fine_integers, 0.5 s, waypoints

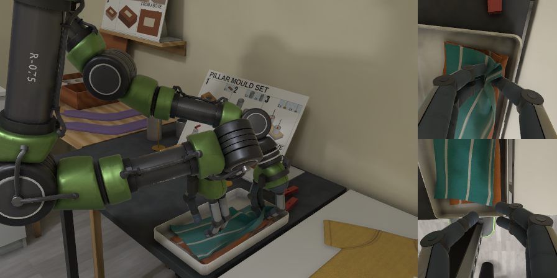R 329 -220 903, 9 9 -99, 10 -99 -8, 24, tips 0 -21 145, 12 20 147, -12 20 146. L 542 -199 840, 9 13 -99, 11 -99 -12, 1, tips 0 10 146, 12 -8 147, -12 -7 147. Base. Camera -129 -767 1394, 59 71 -39, 78 -63 5
32919,-21979,90290,-30455,-1525,-1460,2393,0,-2122,14533,1152,1975,14693,-1151,1987,14623,54171,-19896,84020,-30100,-1616,-1480,65,0,995,14588,1152,-847,14692,-1151,-713,14725,0,0,0

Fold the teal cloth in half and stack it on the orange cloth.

32930,-21987,90288,-30460,-1523,-1459,2426,0,-2181,14509,1152,1962,14698,-1152,2000,14618,53123,-18567,86945,-29911,-2935,-2694,0,0,-88,14274,1151,8,14498,-1151,297,14458,4,-23,-2
